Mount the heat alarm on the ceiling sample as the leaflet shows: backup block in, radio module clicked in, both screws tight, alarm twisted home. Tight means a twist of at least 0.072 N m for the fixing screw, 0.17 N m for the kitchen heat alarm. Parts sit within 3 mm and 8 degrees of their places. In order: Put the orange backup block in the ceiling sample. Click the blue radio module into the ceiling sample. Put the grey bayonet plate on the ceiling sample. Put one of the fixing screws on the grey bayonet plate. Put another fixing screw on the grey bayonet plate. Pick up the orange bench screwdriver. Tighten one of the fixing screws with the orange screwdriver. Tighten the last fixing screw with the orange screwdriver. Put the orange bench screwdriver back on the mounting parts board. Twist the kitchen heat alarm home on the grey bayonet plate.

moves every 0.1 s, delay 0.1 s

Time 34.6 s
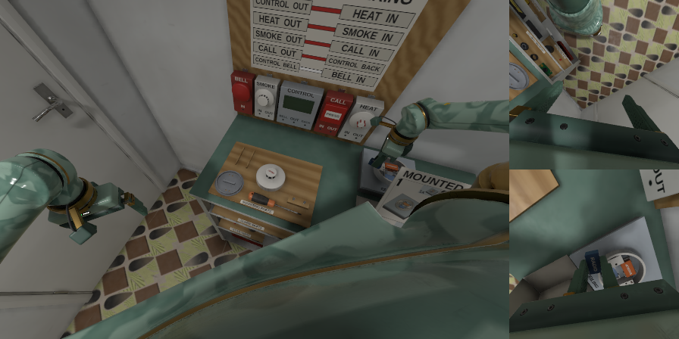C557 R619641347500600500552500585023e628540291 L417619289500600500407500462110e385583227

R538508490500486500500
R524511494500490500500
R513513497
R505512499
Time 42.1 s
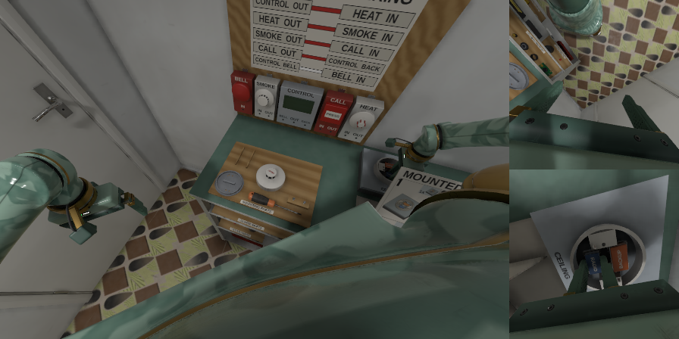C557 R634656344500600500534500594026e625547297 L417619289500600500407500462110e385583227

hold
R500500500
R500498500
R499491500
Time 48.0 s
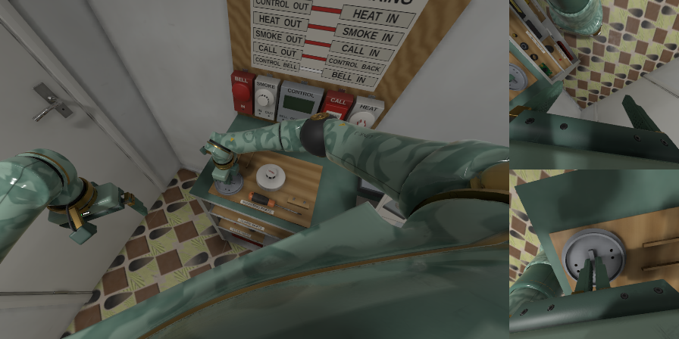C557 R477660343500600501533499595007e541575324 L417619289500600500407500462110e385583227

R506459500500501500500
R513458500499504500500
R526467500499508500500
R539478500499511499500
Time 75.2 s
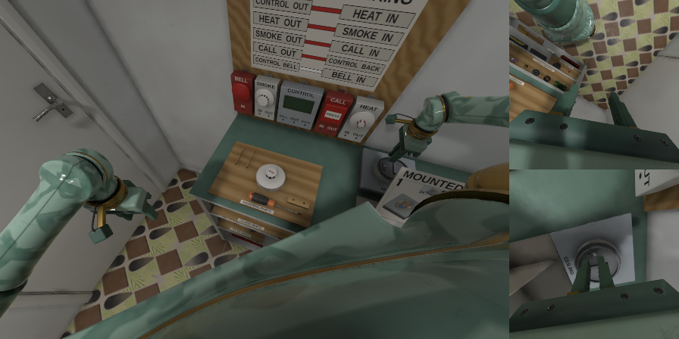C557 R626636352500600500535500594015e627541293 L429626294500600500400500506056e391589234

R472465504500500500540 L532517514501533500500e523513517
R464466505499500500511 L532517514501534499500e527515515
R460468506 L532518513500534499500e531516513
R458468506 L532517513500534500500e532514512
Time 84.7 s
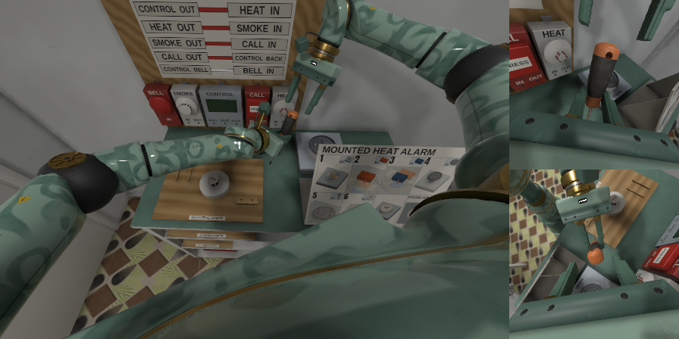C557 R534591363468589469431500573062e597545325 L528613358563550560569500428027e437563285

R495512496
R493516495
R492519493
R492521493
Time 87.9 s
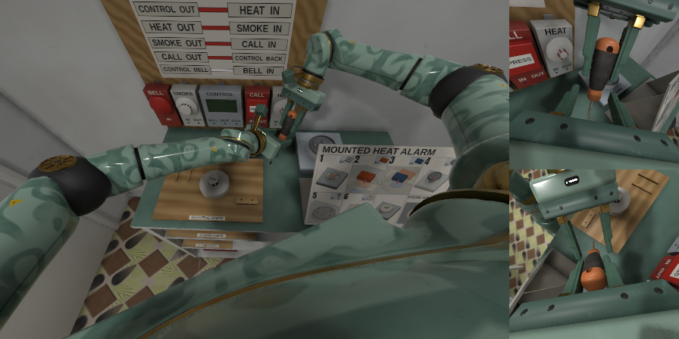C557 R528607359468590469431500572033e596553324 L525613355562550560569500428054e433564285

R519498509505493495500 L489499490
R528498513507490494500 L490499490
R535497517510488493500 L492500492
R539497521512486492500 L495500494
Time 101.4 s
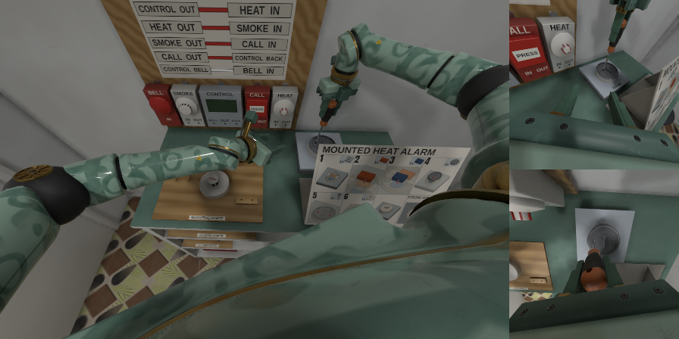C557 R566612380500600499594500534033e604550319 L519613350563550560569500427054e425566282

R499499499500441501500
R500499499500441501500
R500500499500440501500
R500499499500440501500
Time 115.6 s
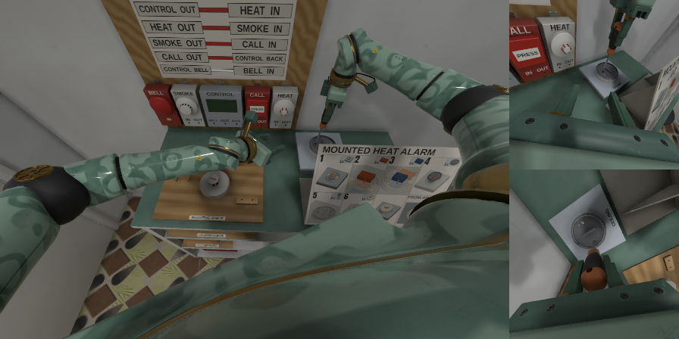C557 R566614379500600499458500409033e603558318 L519613350563550560569500427054e425566282

R501493500500478500500
R500496500500454500500
R500499500500443501500
R500500500500441501500
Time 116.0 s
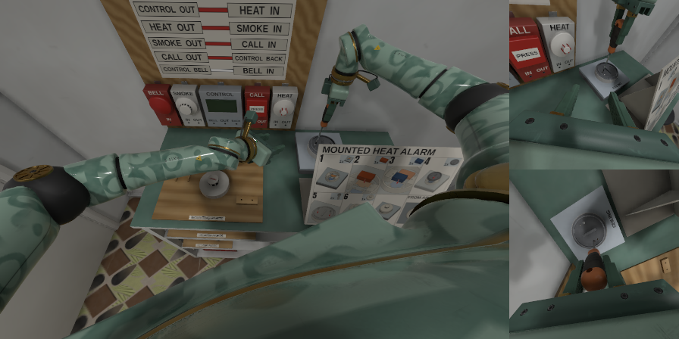C557 R566612379500600499492499400033e604556318 L519613350563550560569500427054e425566282

R500499500500441501500
R500499500500441501500
R500499500500441501500
R500500500500441501500
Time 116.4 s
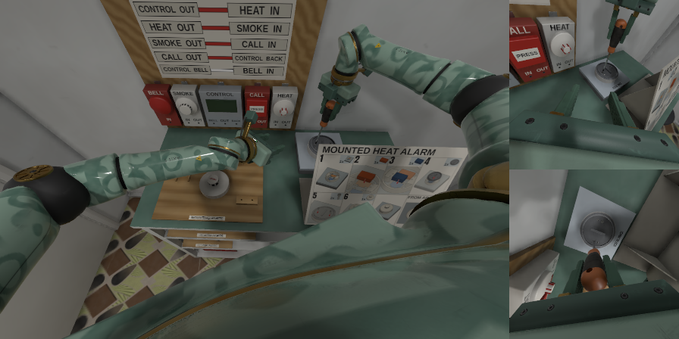C557 R566612379500600499572500431033e604553319 L519613350563550560569500427054e425566282

R500500500500441501500
R500499500500440501500
R499499499500440501500
R499499499500441501500
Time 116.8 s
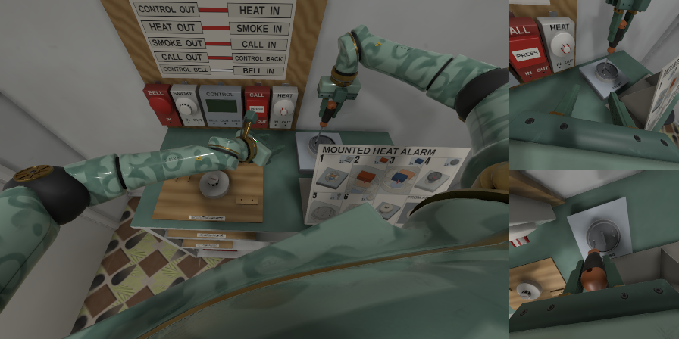C557 R566613380500600499599500513033e604550319 L519614350563550560569500427054e425566282

R500500499500441501500
R500499500500441501500
R500499500500440501500
R500500499500441501500
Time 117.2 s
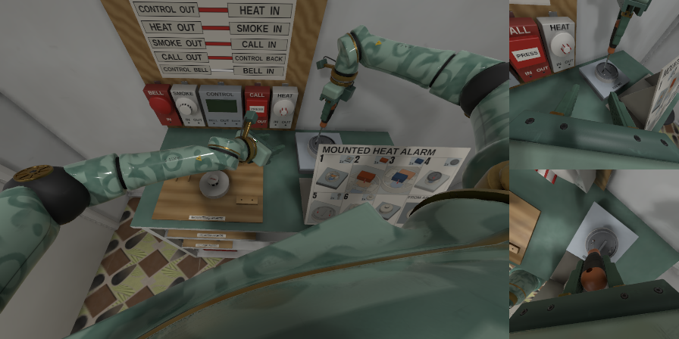C557 R566613380500600500562500579033e604548319 L519613350563550560569500427054e425566282

R499500499500441501500
R499499499500441501500
R500499499499440501500
R500500499499440500500
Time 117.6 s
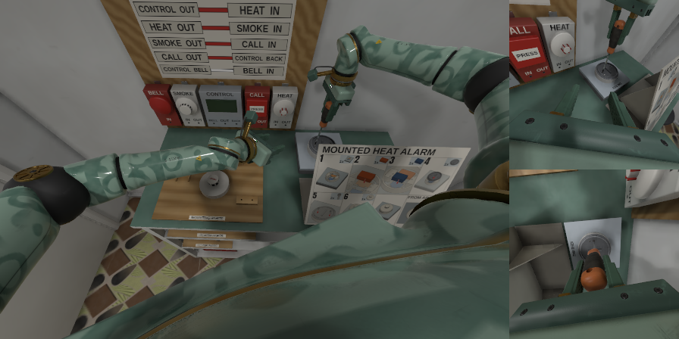C557 R566613379500600500478500597033e605546320 L519613350563550560569500427054e425566282

R500499499500440500500
R500500499500445501500
R500503499500466501500
R500507499500487500500
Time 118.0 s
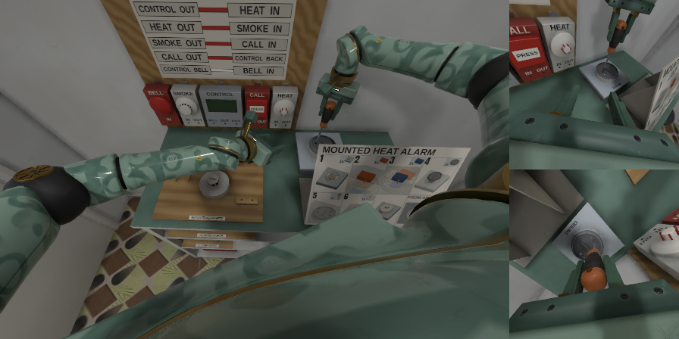C557 R566613379500600500411500545033e605545320 L519613350563550560569500427054e425566282

hold
hold
hold
R501504500500525499500
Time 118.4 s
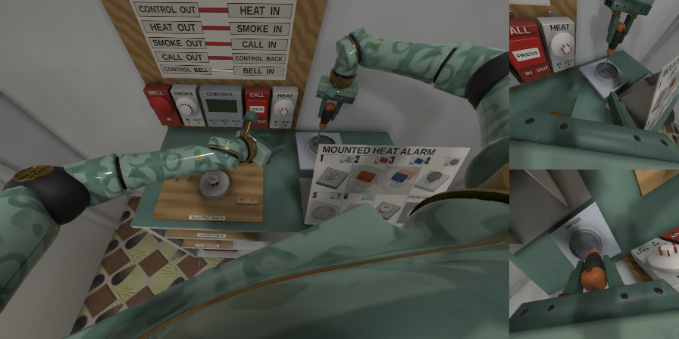C557 R566614379500600500406500535033e604545320 L519613350563550560569500427054e425566282

R501504500500550499500
R501504500500560499500
R501504500500561499500
R501504500500561499500
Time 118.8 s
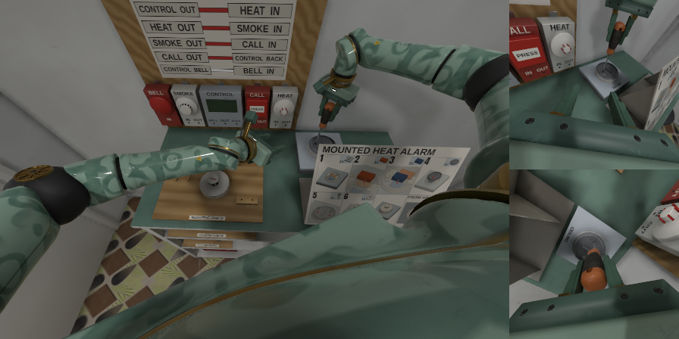C557 R566614380500600499450501586033e604547320 L519613350563550560569500427054e425566282

R501504500500561499500
R501504499500561499500
R501504499501560499500
R501504499501561499500
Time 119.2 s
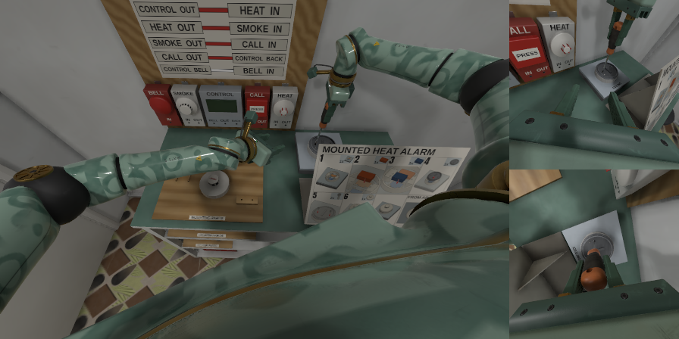C557 R566614380500600499536500593033e604549320 L519613350563550560569500427054e425566282

R501504500500561499500
R501504500500561499500
R501504500500561499500
R501504500500560499500
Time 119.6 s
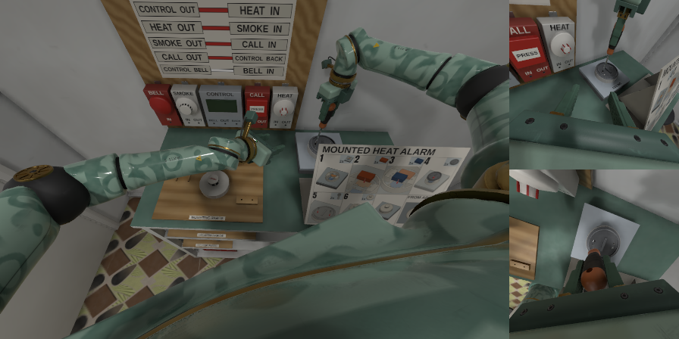C557 R566614380500600499595500531033e604551319 L519613350563550560569500427054e425566282

R501504499500558499500
R501504499501544499500
R501504499500530499500
R501504500500523499500
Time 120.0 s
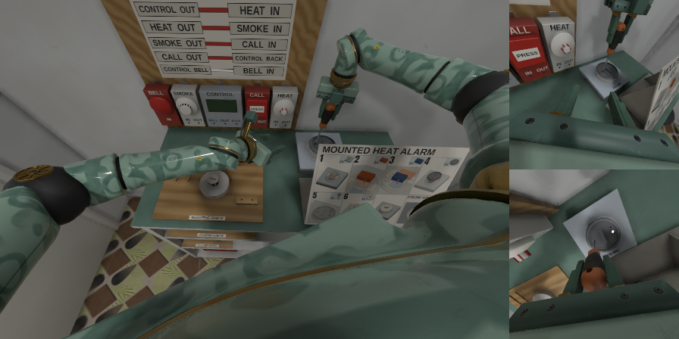C557 R566614380500600500592500460033e604553319 L519613350563550560569500427054e425566282

R501504500500521499500
R501504500500520500500
R501504500500523500500
R501504499500537499500
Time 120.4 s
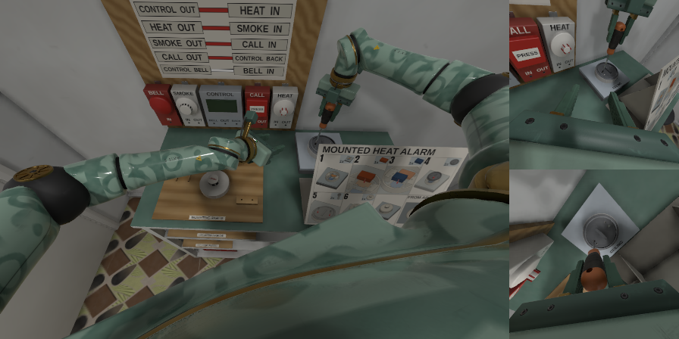C557 R566614380500600499575500434033e604554319 L519613350563550560569500427054e425566282

R500504499500552498500
R500504499500559498500
R501504499500561499500
R501504499500561499500
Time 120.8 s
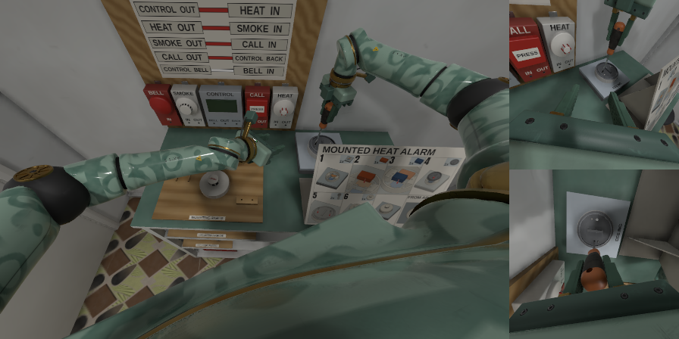C557 R566614379501600499522499402033e604556318 L519613350563550560569500427054e425566282

R501503499500556499500
R501499499500536499500
R501494499500510500500
R501493500500479500500
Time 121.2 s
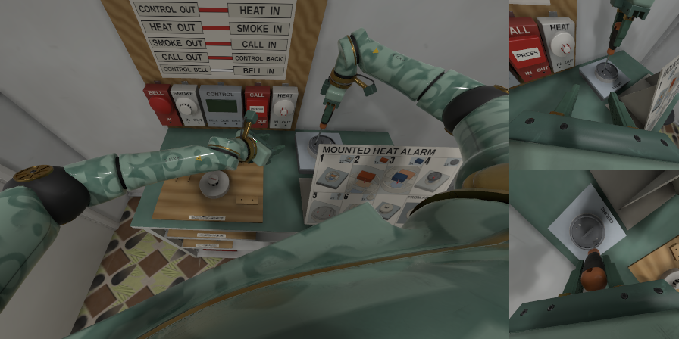C557 R566614379500600500450500414033e604558317 L519613350563550560569500427054e425566282

R500496500500454500500
R500498500500443501500
R500499500500440501500
R500500500500440501500
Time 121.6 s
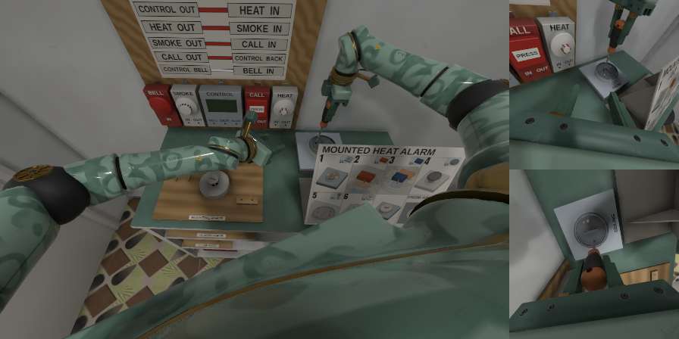C557 R566612379500600500503500400033e604555318 L519613350563550560569500427054e425566282

R500500500500443501500
R500499500500457500500
R500499500500472500500
R499499499500479501500
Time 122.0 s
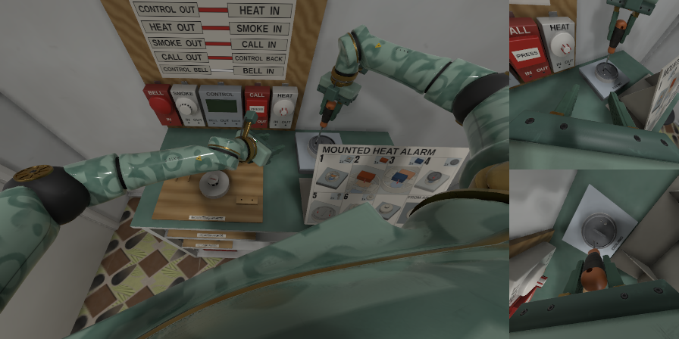C557 R566613379500600500573499432033e604553319 L519613350563550560569500427054e425566282

R500500499500481501500
R500499500500481500500
R500499500500478500500
R499499500500464500500
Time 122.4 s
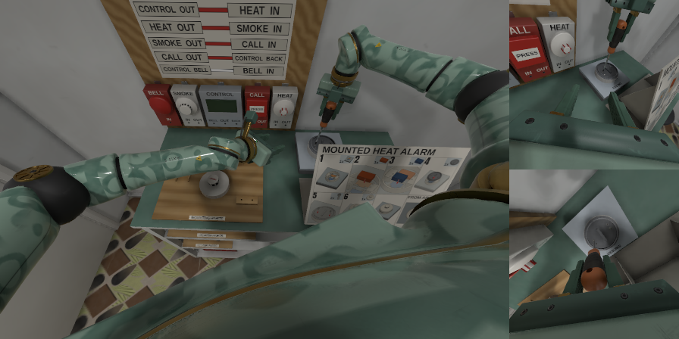C557 R566613379500600499592500461033e604551319 L519613350563550560569500427054e424566282

R500500500500449501500
R500500499500442501500
R500499499500441501500
R500499499500441501500
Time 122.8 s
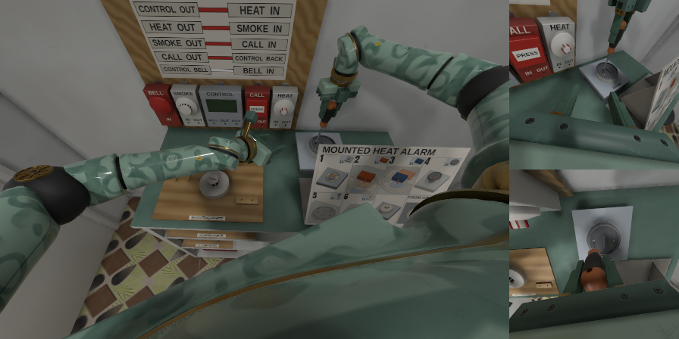C557 R566613379500600500597500524033e604550319 L519613350563550560569500427054e425566282

R499500499500441501500
R499499500500441501500
R500499499499441501500
R500499499499441501500
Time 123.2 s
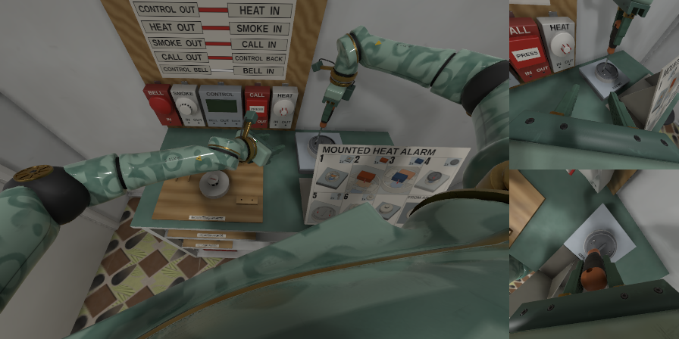C557 R566613379500600500532500595033e604547320 L519613350563550560569500427054e425566282

R500500499500440501500
R500500499500440501500
R500499499500441501500
R500499499500441501500
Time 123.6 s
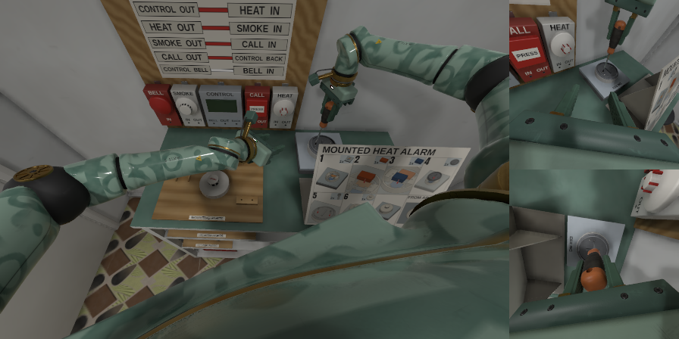C557 R566613379500600499446500584033e605545320 L519613350563550560569500427054e425566282

R500500499500445500500
R500503499500465500500
R500506499
R500505500500498500500
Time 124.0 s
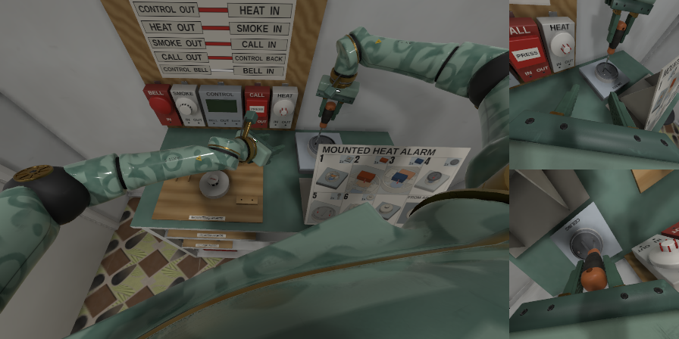C557 R566614379500600500407500537033e605545320 L519613350563550560569500427054e425566282

hold
hold
R501504499
R501504499500505500500
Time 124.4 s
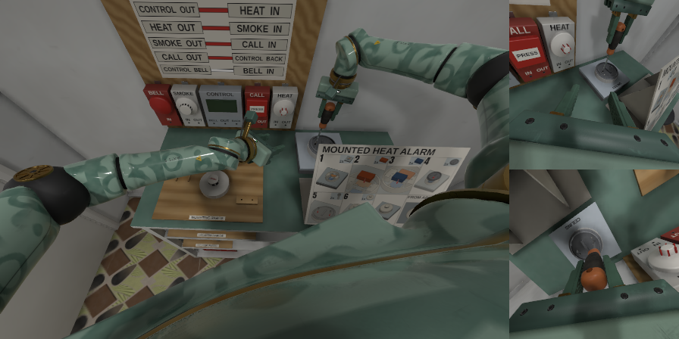C557 R566614379500600500406500535033e604545320 L519613350563550560569500427054e425566282

R501504500500525499500
R501504500499547499500
R501504500500558499500
R501504499500561499500
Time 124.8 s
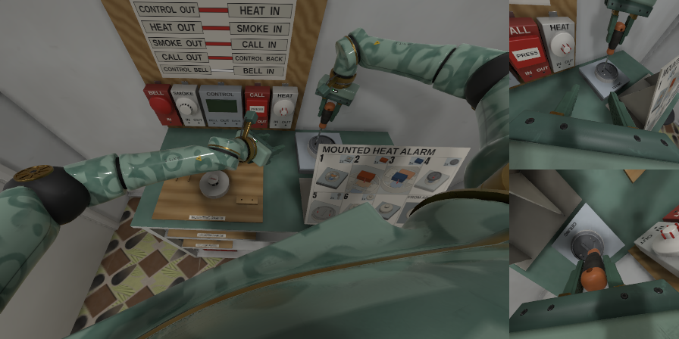C557 R566614380500600500424500565033e604545320 L519613350563550560569500427054e425566282

R501504500500561499500
R501504500500561499500
R501504500500561499500
R501504500500561499500
